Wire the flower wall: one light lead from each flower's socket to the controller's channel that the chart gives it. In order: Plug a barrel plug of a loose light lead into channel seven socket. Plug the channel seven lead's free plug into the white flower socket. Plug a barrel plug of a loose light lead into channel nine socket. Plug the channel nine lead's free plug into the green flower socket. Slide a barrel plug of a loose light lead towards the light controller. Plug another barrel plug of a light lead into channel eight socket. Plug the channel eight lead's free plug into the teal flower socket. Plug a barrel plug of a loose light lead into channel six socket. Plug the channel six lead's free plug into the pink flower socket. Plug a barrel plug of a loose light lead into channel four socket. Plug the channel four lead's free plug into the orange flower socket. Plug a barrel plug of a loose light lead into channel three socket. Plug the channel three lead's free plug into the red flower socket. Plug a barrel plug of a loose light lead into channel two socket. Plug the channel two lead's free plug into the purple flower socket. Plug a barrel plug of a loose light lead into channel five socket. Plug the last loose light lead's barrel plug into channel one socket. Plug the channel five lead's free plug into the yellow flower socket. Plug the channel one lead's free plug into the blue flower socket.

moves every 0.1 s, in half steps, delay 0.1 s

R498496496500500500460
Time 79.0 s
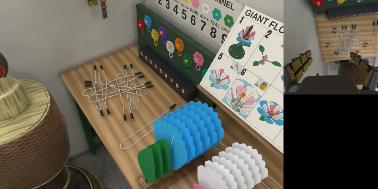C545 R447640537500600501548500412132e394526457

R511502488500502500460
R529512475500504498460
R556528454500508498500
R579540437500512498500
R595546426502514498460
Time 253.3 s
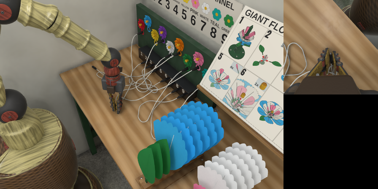C545 R464721460499600495402500521011e397579433

hold
hold
hold
R501494486500494500500
R503492472500488500500
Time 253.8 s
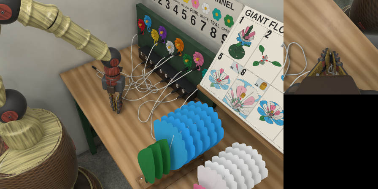C545 R465721460499600495402500521011e397579432

R508490454500482500500
R510492442500478500500
R510496444500478500500
R508502454500480500500
R503504468498486500500
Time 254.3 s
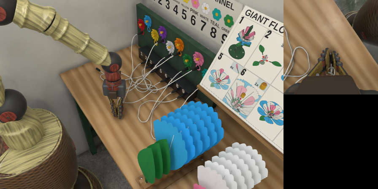C545 R467720449499600495400500505011e396578429

R501504480498492500500
R500500490
hold
hold
hold
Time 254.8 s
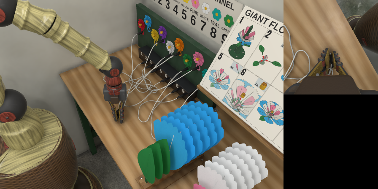C545 R468721445500600494400500499011e396579428

hold
hold
R498498500
hold
hold
hold
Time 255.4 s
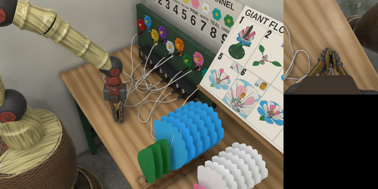C545 R468721446500600494400500499011e396579428

hold
R494496490
R493494482500502498500
R489492470500506498500
R488490463500510500500
R486492457500510500500
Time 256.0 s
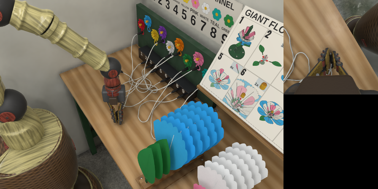C545 R466721442500600494400500502011e394578426

R486496457500510500500
R486498457500508500500
R486500459498508500500
R487502465498508500500
R489504472
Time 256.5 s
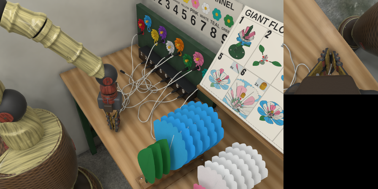C545 R463721431500600495401500510011e390577423

R493502482500504500500
R495500488
R498498494
hold
hold
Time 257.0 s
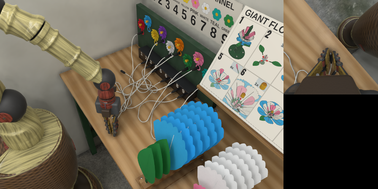C545 R462721428500600495401500513011e390577423

hold
R498496498
hold
R498496498500500500510
R498498500
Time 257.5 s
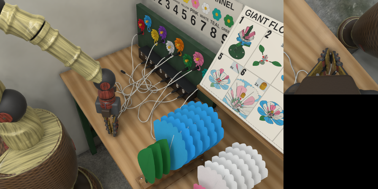C545 R462721428500600495401500513011e390577423

hold
hold
hold
hold
R500498502500504500500
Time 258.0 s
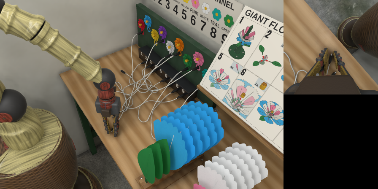C545 R462721428500600495401500513021e390577423

R500498506500510500500
R499500514500510500500
R501500526
R503500532
R505500532
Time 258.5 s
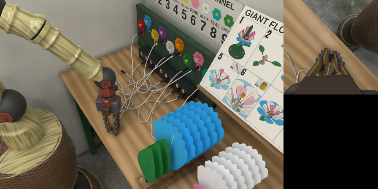C545 R462721431499600494402500518021e391577424

R503502524
R501502514
R500504504502500500479
hold
R498502500
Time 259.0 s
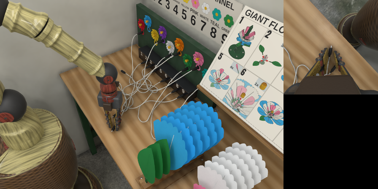C545 R464721436500600495402501518021e392578425

R496502500500500502500
hold
hold
hold
hold
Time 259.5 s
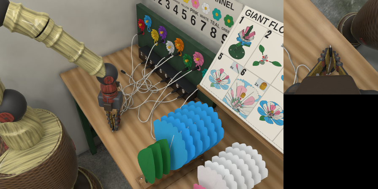C545 R464722436500600495402500518011e392578425

hold
hold
R487496485
R475492471
R456482446
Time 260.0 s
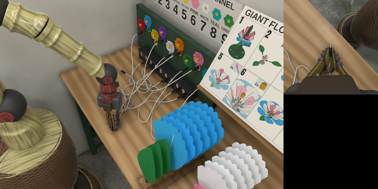C545 R461721434499600495402500518010e390577424

R447470438500494500500
R459452468498472500500
R485440515498446502500
R514434557498432502500
R529438577500428502500
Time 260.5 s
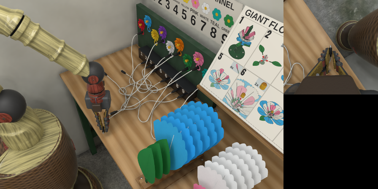C545 R455710431501600494401501488010e376573421

R534442586500426502500
R536446588502424500500
R538458590502422500500
R540470594504420500500
R542480596502418502500
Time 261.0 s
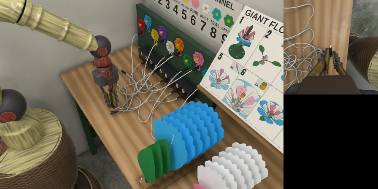C545 R464699453504600495429499430010e380571425

R544486598502416500500
R546488596502416500500
R544488596504416500500
R546488596504418500500
R546488596504418498500
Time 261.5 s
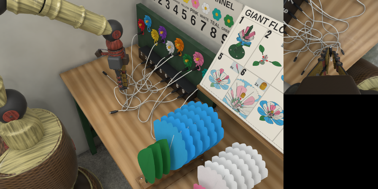C545 R475697477505600499492499400010e393573434

R548488596502416498500
R550488594502418498500
R558492591502432498500
R569498581504452498500
R579502571504472500500
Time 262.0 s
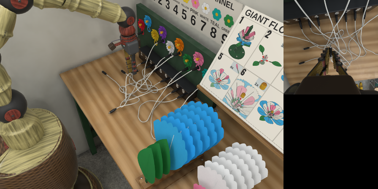C545 R488695501505600502551499414010e407579446

R588508560
R584526550502498498500
R572548537
R545566516
R520574499
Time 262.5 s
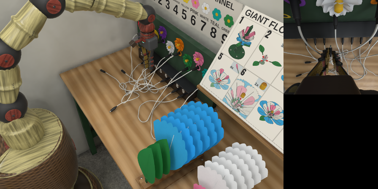C545 R507705512504600503556500417010e424590457

R507566488
R505552486
R505534486
R502522490
hold
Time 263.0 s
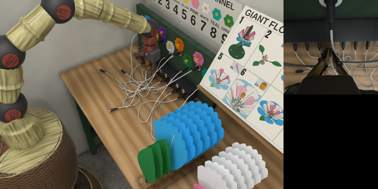C545 R509717510505600504555500417010e428595458

R498502496
hold
hold
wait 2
R504494500
R510494502500498500500
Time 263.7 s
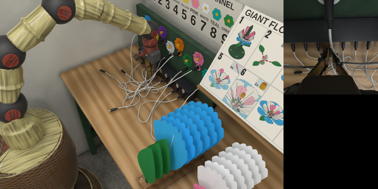C545 R508718510505600504555500417010e428595458

R514496505
R514498505
R514496507
R512496507
R512496507
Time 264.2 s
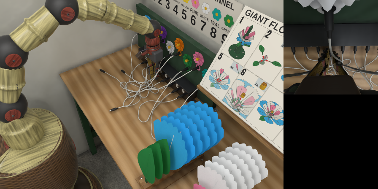C545 R512718512505600504556500417010e431597459

R514496509
R518496509
R518496509
R518496509
hold
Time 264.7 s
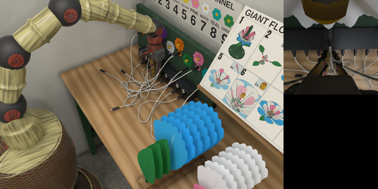C545 R514718513504600503556500417010e433599461

R502494500
R496496496
R494494496
R494494496
hold
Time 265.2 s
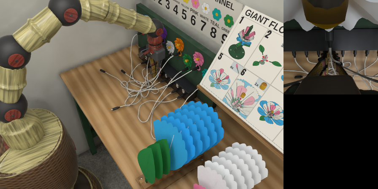C545 R514718513505600504556500417010e432598460

hold
R494494496500500500513
hold
hold
hold
hold
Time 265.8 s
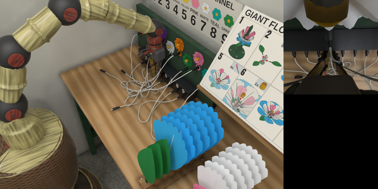C545 R514718513506600504556500417012e431597460

hold
hold
hold
R498484496
R496460494
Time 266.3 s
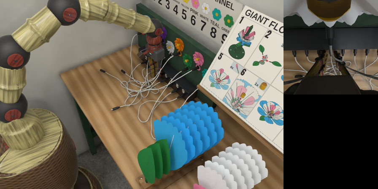C545 R513718513505600504556500417023e431597460

R488428493500498500500
R478398491500494500500
R452398490500480500500
R419426487500460502500
R390464489498442502500
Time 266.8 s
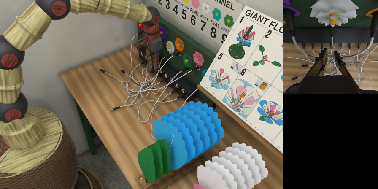C545 R507699511506600504563500423023e420586454

R380486495498430502500
R392502507498418502500
R415516524498410504500
R440526539500404504500
R454532548500402504500
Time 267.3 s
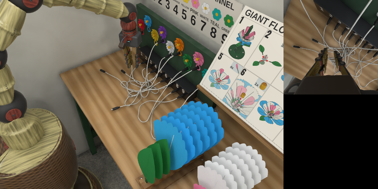C545 R481698513502600505598499479023e408581452

R460534550500404502500
R460532550500406502500
R464538545502418502500
R472546535502436500500
R483548519502460500500
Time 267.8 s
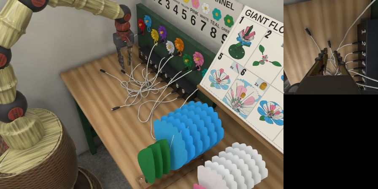C545 R472708526497600504584501554023e410585460

R492536508502482500500
R498520498
hold
hold
hold
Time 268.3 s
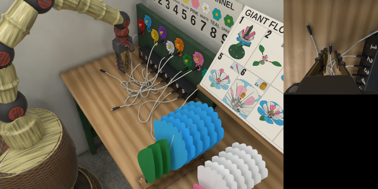C545 R470715528496600504577500564023e411588462

hold
R498512498500506500500
R498528498500510500500
R498534498500510500500
R500524500
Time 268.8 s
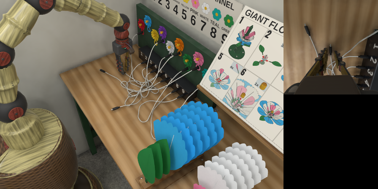C545 R470720528496600504580501560023e412589464

R498514498
R498508498
R498506496
R498508498
R498508498500500500476
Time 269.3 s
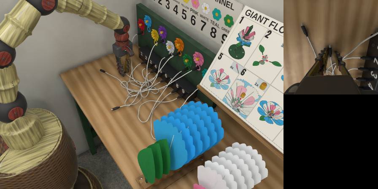C545 R470721528497600504580500560023e413590464

hold
hold
R498506496
hold
hold
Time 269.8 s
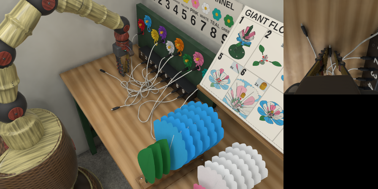C545 R470722528497600503580501559019e413590465

hold
hold
hold
hold
hold
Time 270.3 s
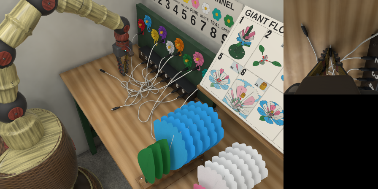C545 R470722528497600503580501559010e413591465

hold
R500482498
R500456500502506500500
R496428504502536500500
R490416506502566500500
R486428509502586500500
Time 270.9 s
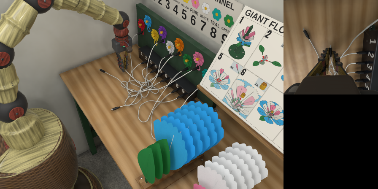C545 R469711529498600505592500540010e409585461

R486446511500590500500
R485458513500592500500
R487460515500594500500
R487460515502594500500
R493460520502594500500
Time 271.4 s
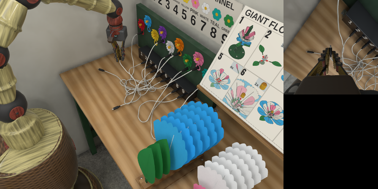C545 R466700533503600506592500461010e403581458

R513464531502592498500
R534474541500584500500
R562496553500556500500
R582522556502528500500
R574556545
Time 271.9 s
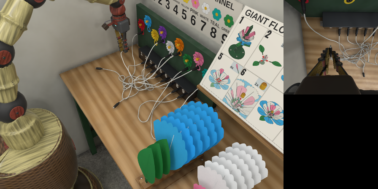C545 R476697544505600503556500417010e410587468

R553580530
R525586513
R510574502
R500550496
R498530496
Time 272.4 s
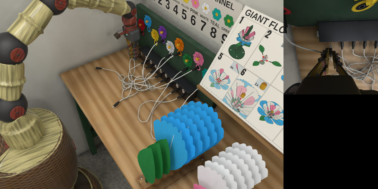C545 R484716549506600504555500417010e418597475

R500512498500500498500
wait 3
R498496496
hold
R498496496
hold
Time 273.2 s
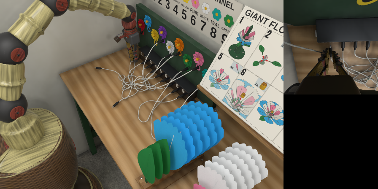C545 R484718549506600504555500417010e418597476

R500496496
hold
hold
hold
hold
hold
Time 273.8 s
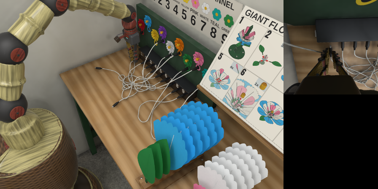C545 R484718549506600504555500417010e419597476

R500496500
R504498502
R508498504
R512498507
R512496507
R512496507
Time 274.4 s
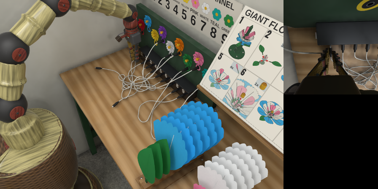C545 R486718550506600504555500417010e420599477

R514494507
R514496507
R518496509
R518496509
R518496509
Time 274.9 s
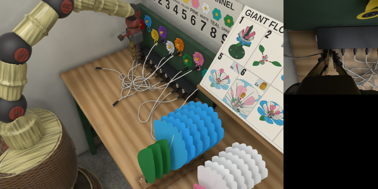C545 R488718552505600503555500417010e422602479

hold
R502494498
R494494494
R492494494
hold
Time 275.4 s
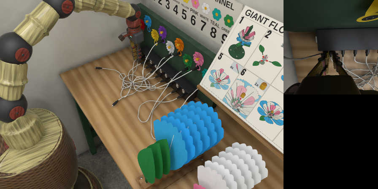C545 R489718552506600504555500417010e422601478

hold
hold
R498494496500500500500
hold
hold
hold
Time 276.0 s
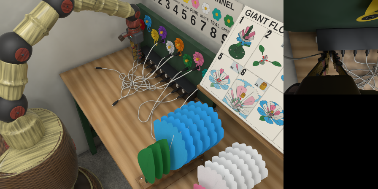C545 R489718552506600504555500417010e421601478

R496494496500500500514
hold
hold
hold
hold
R500498500
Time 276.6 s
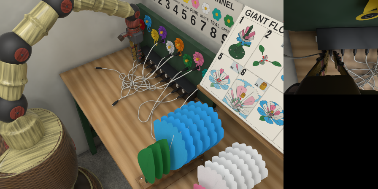C545 R488718552506600504555500417024e421600478

R496490496
R484468489
R463448474
R432442455500502500500
R413450434500514500500
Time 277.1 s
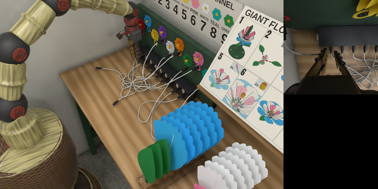C545 R484712549507600504555500417024e415593473

R415460418500540500500
R432472409500566502500
R458484412498584504500
R476490417498594504500
R485492419498600502500
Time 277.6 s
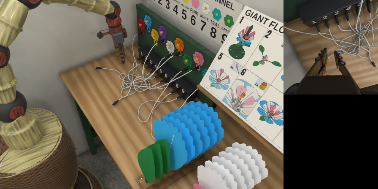C545 R467704529508600502511501401024e402581458

R487492419498600502500
R489492419498598502500
R491494422500598502500
R493498422500598500500
R493500420500598500500
